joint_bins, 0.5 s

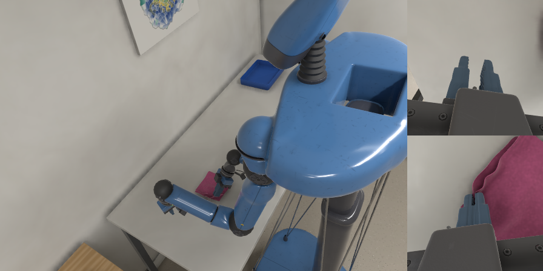R joints -28 -4 97 20 -65 -28, 430 48 831, 26 49 -83, 80 -59 -9, 2. L joints 13 9 108 13 -109 -30, 501 267 941, 17 -17 -97, -37 -92 10, 20. Torso joints 738. Base. Camera -194 735 2086, 50 -54 -68, -82 -55 -16

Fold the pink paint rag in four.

110 133 130 90 115 167 3 128 127 129 127 130 128 53 128 128 128 128
